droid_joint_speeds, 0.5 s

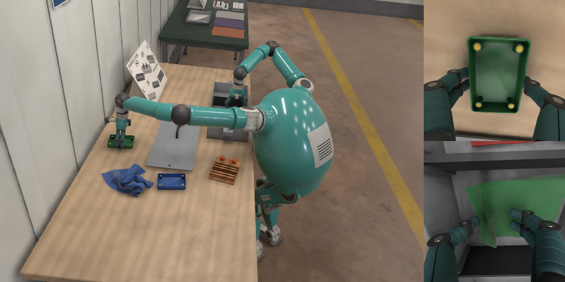R joints 141 48 -92 122 108 -74 57, 368 -10 43, 0 -1 -100, 74 68 0, 50, tips 0 -34 145, 12 33 146, -12 33 147. L joints 107 93 -86 51 -75 82 -62, 534 652 21, 6 6 -100, 72 -69 0, 79, tips 0 52 145, 12 -44 147, -12 -44 147. Torso joints 337. Base. Camera -741 1399 1087, 54 -61 -58, -70 -71 8

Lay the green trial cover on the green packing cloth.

[0.01, 0.00, 0.01, -0.01, 0.01, -0.01, -0.01, 0.61, 0.000, 0.000, 0.000, 0.000, 0.000, 0.000, 0.000, 0.000, 0.000, 0.00, 0.00, 0.00, 0.00, 0.00, 0.00, 0.00, 0.49, 0.000, 0.000, 0.000, 0.000, 0.000, 0.000, 0.000, 0.000, 0.000, 0.000, 0.000, 0.000, 0.000]
